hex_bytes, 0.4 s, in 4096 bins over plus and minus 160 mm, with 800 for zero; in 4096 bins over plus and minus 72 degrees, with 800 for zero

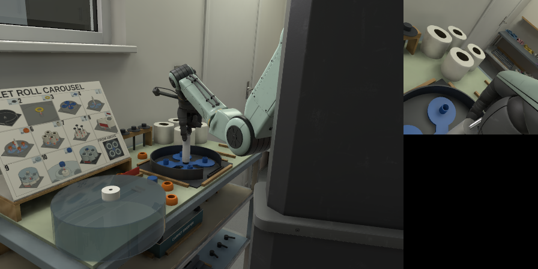R -42 328 1139, 0 100 1, 29 0 96, 12, tips 20 35 149, 20 78 150, 8 54 76, -13 52 67. Base. Camera 1342, 1 27 96, 100 -5 0

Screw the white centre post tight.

80A804800807806BE4FFF800800800800800800800800800800800800800800800
